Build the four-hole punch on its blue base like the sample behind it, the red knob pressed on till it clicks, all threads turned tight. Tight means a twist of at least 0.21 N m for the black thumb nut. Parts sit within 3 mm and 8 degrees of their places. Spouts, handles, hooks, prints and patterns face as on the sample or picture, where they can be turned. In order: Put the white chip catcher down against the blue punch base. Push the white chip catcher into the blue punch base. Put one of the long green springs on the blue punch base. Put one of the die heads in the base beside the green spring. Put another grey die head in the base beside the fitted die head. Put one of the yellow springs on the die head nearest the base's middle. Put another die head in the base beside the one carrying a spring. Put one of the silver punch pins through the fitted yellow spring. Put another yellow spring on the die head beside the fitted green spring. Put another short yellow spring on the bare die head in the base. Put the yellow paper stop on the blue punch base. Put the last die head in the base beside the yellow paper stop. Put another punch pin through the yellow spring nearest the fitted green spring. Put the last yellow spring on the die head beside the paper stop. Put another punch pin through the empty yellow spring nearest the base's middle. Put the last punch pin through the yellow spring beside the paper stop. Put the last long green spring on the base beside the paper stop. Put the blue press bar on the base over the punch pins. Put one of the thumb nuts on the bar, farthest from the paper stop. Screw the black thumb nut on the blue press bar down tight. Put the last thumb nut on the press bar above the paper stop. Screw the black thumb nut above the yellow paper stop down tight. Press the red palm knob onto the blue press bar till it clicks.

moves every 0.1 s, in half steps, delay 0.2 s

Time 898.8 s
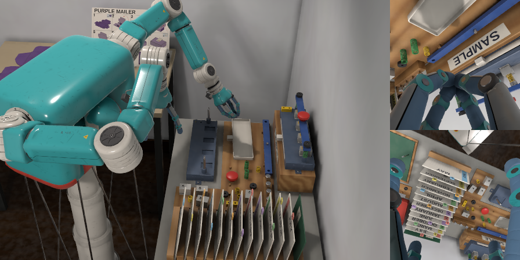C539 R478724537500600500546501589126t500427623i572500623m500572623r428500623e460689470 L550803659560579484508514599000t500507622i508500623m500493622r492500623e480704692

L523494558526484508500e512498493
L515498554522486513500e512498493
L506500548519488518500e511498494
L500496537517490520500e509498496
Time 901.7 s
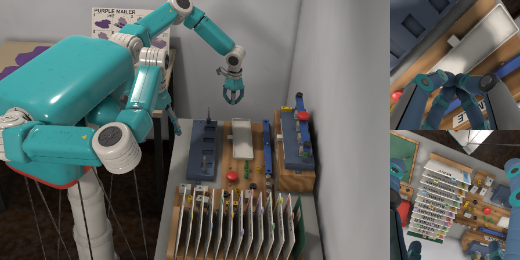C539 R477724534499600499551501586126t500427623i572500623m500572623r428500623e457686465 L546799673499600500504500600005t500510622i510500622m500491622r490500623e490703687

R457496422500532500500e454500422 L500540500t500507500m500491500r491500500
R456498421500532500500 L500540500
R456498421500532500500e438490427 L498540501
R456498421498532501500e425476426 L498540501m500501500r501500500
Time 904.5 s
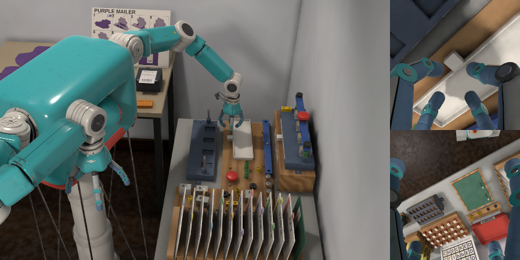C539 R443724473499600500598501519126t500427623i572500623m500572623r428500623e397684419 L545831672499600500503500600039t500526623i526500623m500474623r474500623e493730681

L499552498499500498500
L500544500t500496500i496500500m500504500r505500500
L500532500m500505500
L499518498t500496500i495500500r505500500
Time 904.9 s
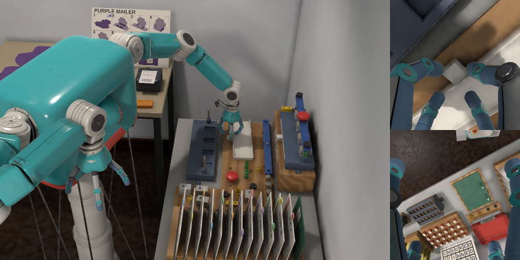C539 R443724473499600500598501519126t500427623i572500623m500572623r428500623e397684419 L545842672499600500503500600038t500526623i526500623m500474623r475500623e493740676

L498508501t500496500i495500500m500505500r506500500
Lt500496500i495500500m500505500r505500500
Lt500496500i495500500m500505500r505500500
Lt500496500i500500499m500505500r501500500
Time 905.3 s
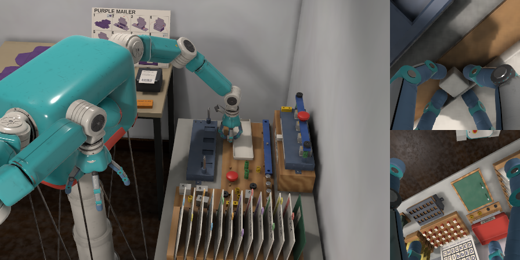C539 R443724473499600500598501519126t500427623i572500623m500572623r428500623e397684419 L546845672500600500503500600027t500520623i520500623m500479623r481500623e493742674

Lt500496500i500500499m500503500
Lt500498499i493500498m500505498r506500498
Lt500490495i482500492m500516492r517500492
Lt500483490i473500485m500526484r526500484
L496498501t500481489i471500482m500528482r528500482
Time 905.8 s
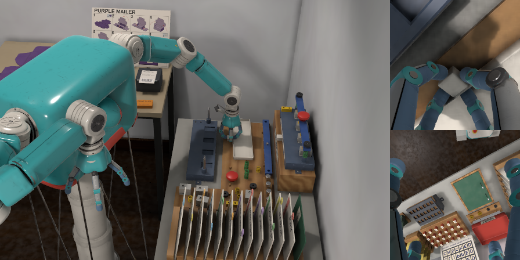C539 R443724473499600500598501519126t500427623i572500623m500572623r428500623e397684419 L546845672500600500503500600020t500516623i519500623m500483623r483500623e493742674

L497486500t500482489
L499470498
L495448494
L486436485502502499500
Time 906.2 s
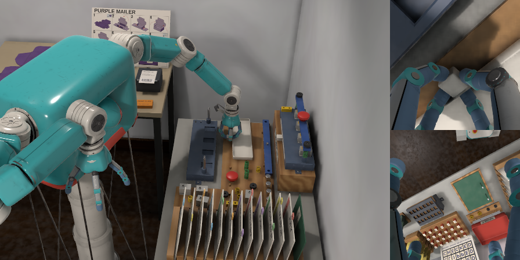C539 R443724473499600500598501519126t500427623i572500623m500572623r428500623e397684419 L545843672499600500503500600018t500515622i518500623m500484623r484500622e493739676

L469450458e496442528
L451474432500504500500
L440490420498506501500
L430498427498506501500
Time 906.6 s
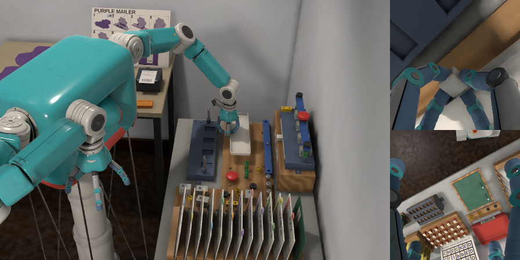C539 R443724473499600500598501519126t500427623i572500623m500572623r428500623e397684419 L539833663500600501505499600018t500515622i518500623m500484623r484500622e492728682

L416504458
L402508493
L393510507
L397508509
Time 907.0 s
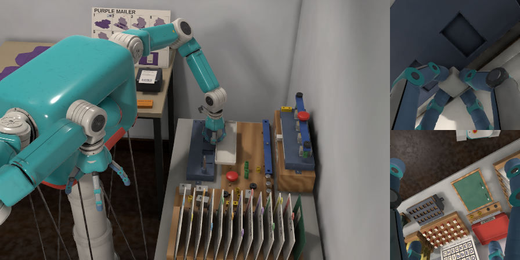C539 R443724473499600500598501519126t500427623i572500623m500572623r428500623e397684419 L521834653499600500508500600018t500515622i518500623m500484623r484500622e488725686

L397508509500498500500
L397506509
L400504510500496500500
L403500507500492500500
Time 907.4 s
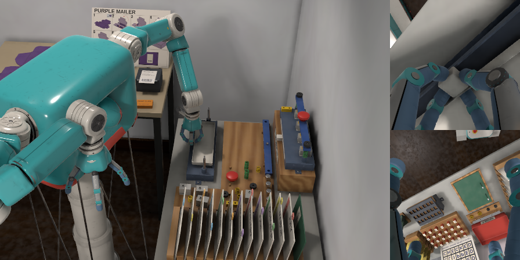C539 R443724473499600500598501519126t500427623i572500623m500572623r428500623e397684419 L498836655499600500507500600018t500515622i518500623m500484623r484500622e480722691

L406498508500490500500
L418498507499492498500
L438498504500494500500
L461498502500496500500
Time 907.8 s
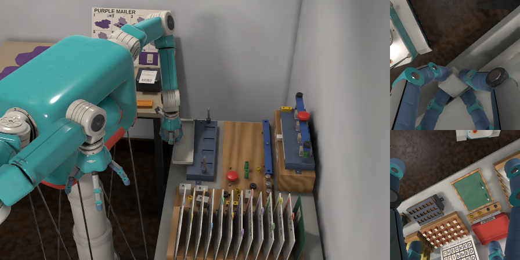C539 R443724473499600500598501519126t500427623i572500623m500572623r428500623e397684419 L478837657500600500501500600018t500515622i518500623m500484623r484500622e470722695

L481498502
L496498501
hold
hold
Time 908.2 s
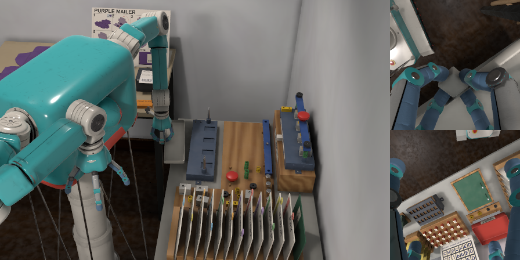C539 R443724473499600500598501519126t500427623i572500623m500572623r428500623e397684419 L472837657499600500499500600018t500515622i518500623m500484623r484500622e467722696

L503508500
L503518500500500497500
L504526499
L508528501500500497500
L514520499500500497500
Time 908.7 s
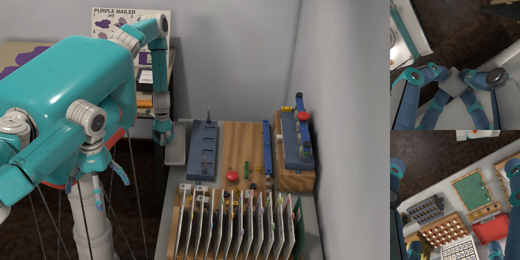C539 R443724473499600500598501519126t500427623i572500623m500572623r428500623e397684419 L473841657500600500499500600018t500515622i518500623m500484623r484500622e466726695

L516510498502500499500
L512508499504500499500
L509508498504500499500
L503508498504498499500
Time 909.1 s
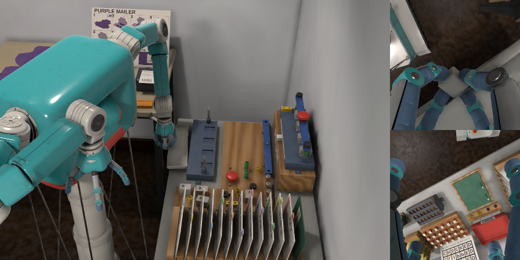C539 R443724473499600500598501519126t500427623i572500623m500572623r428500623e397684419 L476845657502600501499499600018t500515622i518500623m500484623r484500622e467730694

L502508496507498500500
L508504497503500500500
L509500496497500500500
L510498493494498499500
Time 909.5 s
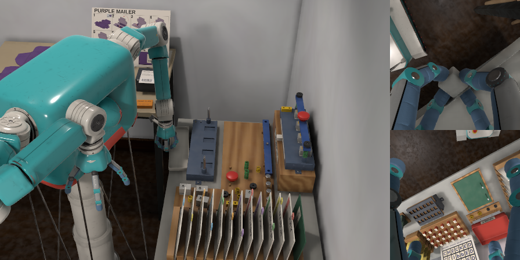C539 R443724473499600500598501519126t500427623i572500623m500572623r428500623e397684419 L477847656502600504499496600018t500515622i518500623m500484623r484500622e467733693

L508498491493500500500
L506498495
hold
hold
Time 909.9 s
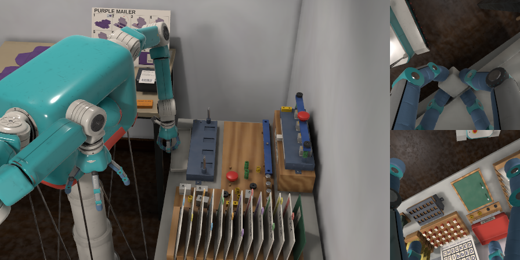C539 R443724473499600500598501519126t500427623i572500623m500572623r428500623e397684419 L479847655501600500499500600018t500515622i518500623m500484623r484500622e468732692

hold
L505496496
L510496493
L514496495497502500500
L514496499497506500500
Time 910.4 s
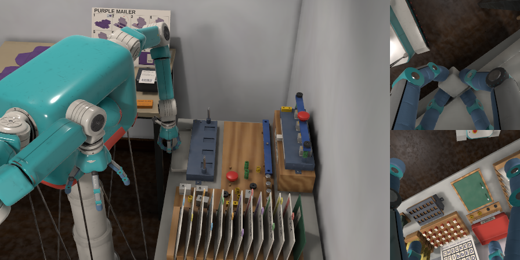C539 R443724473499600500598501519126t500427623i572500623m500572623r428500623e397684419 L480847654502600500499500600018t500515622i518500623m500484623r484500622e469733692

L517496500
L518496501500506500500
L517498502500508500500
L514498502
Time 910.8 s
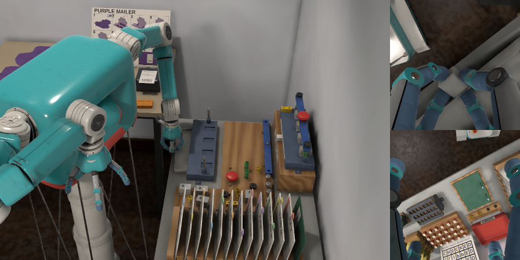C539 R443724473499600500598501519126t500427623i572500623m500572623r428500623e397684419 L484847655501600499503501600018t500515622i518500623m500484623r484500622e471732692

hold
L502496499500502500500
hold
hold
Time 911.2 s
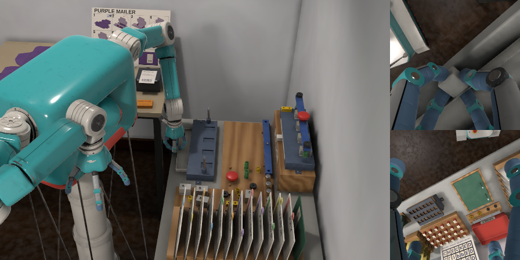C539 R443724473499600500598501519126t500427623i572500623m500572623r428500623e397684419 L486847655501600499505501600018t500515622i518500623m500484623r484500622e473731691

L506498501499502498500t500479486i468500479m500531477r531500479
L511500504t500480487i470500481m500530479r529500481
L514500505500504500500t500493496i489500495m500511494r511500495
L512500506502504499500t500501500i501500500m500499500r499500500
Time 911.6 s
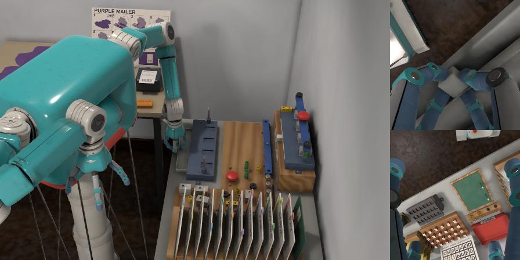C539 R443724473499600500598501519126t500427623i572500623m500572623r428500623e397684419 L487847655502600499506501600018t500515622i518500623m500484623r484500622e473731691

Lt500502500i502500500m500498500r498500500
L501498502t500503500i503500500m500497500r497500500
Lt500504500i503500500m500497500r496500500
L500496500t500506500i505500500m500494500r493500500
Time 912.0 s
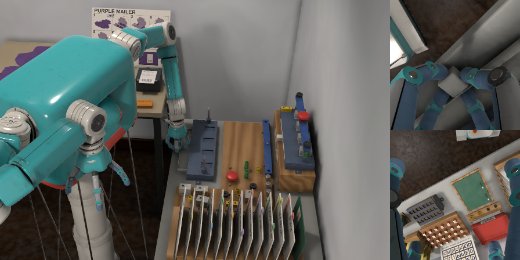C539 R443724473499600500598501519126t500427623i572500623m500572623r428500623e397684419 L489847656502600499508501600024t500518622i521500623m500481623r481500623e474731691

L498488501i503500500r495500501
L496480501t500503501
L481478502r499500500
L464482502501500502500
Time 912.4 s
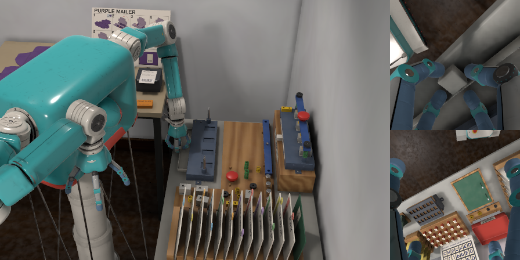C539 R443724473499600500598501519126t500427623i572500623m500572623r428500623e397684419 L489845656502600499508501600034t500524623i525500623m500476623r476500623e474729691

L451490504
L444498505500500503500
L448508504
L462516503
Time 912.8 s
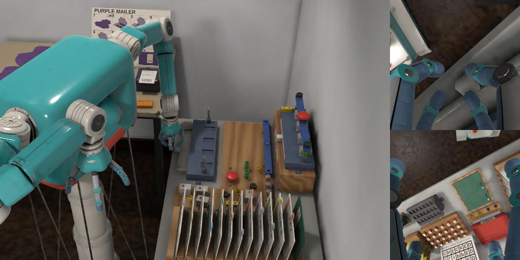C539 R443724473499600500598501519126t500427623i572500623m500572623r428500623e397684419 L479843657501600500508500600036t500524623i525500623m500475623r476500623e470727693

L478520501
L494518499
L510510500
L522502499
